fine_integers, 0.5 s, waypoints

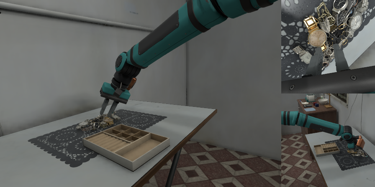R 655 -795 40, 46 -20 -86, 88 25 41, 24. Camera 600 -80 234, -13 -98 -17, -99 14 -5
65477,-79475,4016,16518,20378,1862,2358

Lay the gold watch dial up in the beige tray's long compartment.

65438,-79474,4015,16469,20353,1794,958
